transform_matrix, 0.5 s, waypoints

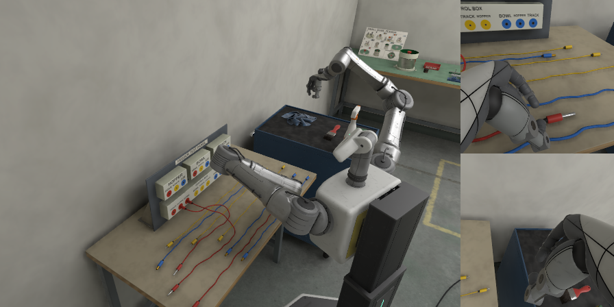R 595 -354 463, 5 16 -99, 96 -29 0, 9, tips 17 32 122, 18 69 124, 6 47 80, -10 43 72. L 423 3 44, 22 -55 -81, -93 -37 0, 10, tips 17 -32 122, 18 -69 124, 7 -47 80, -11 -44 71. Base. Camera -469 951 1171, 67 -50 -54, -59 -80 1
right matrix: 0.289 0.956 0.052 0.595 0.942 -0.294 0.164 -0.354 0.172 0.001 -0.985 0.463; gripper: 0.009; thumb: 0.017 0.032 0.122; index: 0.018 0.069 0.124; middle: 0.006 0.047 0.080; ring: -0.010 0.043 0.072
left matrix: 0.297 -0.930 0.215 0.423 -0.754 -0.367 -0.545 0.003 0.586 -0.001 -0.810 0.044; gripper: 0.010; thumb: 0.017 -0.032 0.122; index: 0.018 -0.069 0.124; middle: 0.007 -0.047 0.080; ring: -0.011 -0.044 0.071
base: 0.000 0.000 0.000

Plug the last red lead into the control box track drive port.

right matrix: 0.290 0.956 0.052 0.595 0.942 -0.294 0.163 -0.354 0.171 0.002 -0.985 0.462; thumb: 0.017 0.033 0.122; index: 0.018 0.069 0.123
left matrix: 0.292 -0.933 0.210 0.432 -0.756 -0.359 -0.547 -0.010 0.586 0.001 -0.810 0.032; index: 0.019 -0.069 0.124; ring: -0.011 -0.043 0.070
